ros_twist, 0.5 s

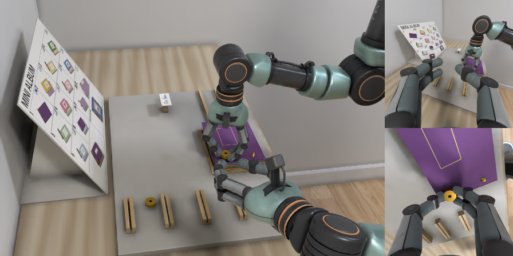R 411 -221 863, -1 1 -100, -93 37 1, 14, tips 0 -16 145, 12 15 146, -12 15 146. L 474 41 1045, 28 -94 -20, -96 -29 0, 23, tips 0 21 145, 12 -20 146, -12 -19 146. Base. Camera 669 601 1554, -17 -79 -59, -98 18 3

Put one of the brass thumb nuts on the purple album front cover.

right_twist: {linear: {x: -0.003, y: -0.001, z: -0.001}, angular: {x: 0.00, y: 0.00, z: -2.09}}
right_gripper: {position: 0.001}
right_thumb: {thumb_x: 0.000, thumb_y: 0.000, thumb_z: 0.000}
right_index: {index_x: 0.000, index_y: 0.000, index_z: 0.000}
right_middle: {middle_x: 0.000, middle_y: 0.000, middle_z: 0.000}
left_twist: {linear: {x: 0.000, y: 0.000, z: 0.000}, angular: {x: 0.00, y: 0.00, z: 0.00}}
left_gripper: {position: 0.023}
left_thumb: {thumb_x: 0.000, thumb_y: 0.000, thumb_z: 0.000}
left_index: {index_x: 0.000, index_y: 0.000, index_z: 0.000}
left_middle: {middle_x: 0.000, middle_y: 0.000, middle_z: 0.000}
cmd_vel: {linear: {x: 0.000, y: 0.000}, angular: {z: 0.000}}
